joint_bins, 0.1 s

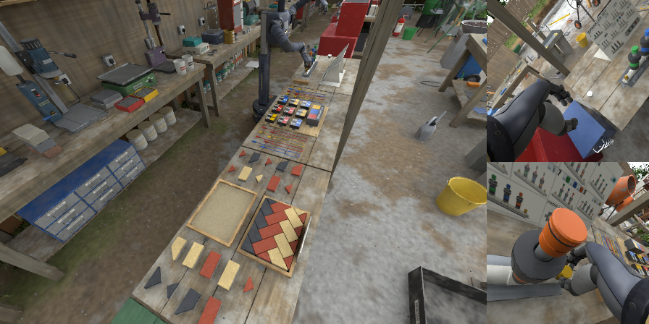R joints 70 49 -101 128 28 -91 112, 441 -190 81, 0 0 -100, 91 -42 0, 20, tips 15 29 124, 24 63 125, 6 63 125, -10 43 56, -22 41 51. L joints 81 101 -46 106 110 -86 -10, 371 479 427, 0 0 -100, -94 35 0, 34, tips 15 -22 124, 24 -71 125, 6 -71 125, -10 -40 66, -21 -39 59. Torso joints 729. Base. Camera 875 -2417 959, -35 60 -72, 89 45 -5

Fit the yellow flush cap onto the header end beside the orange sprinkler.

128 128 128 128 129 128 128 15 127 122 130 129 132 130 128 132 130 128 128 128 128 128 128 126 127 126 129 125 133 131 144 128 134 128 128 123 128 128 123 128 128 128 128 128 128 128 128 128 128 128
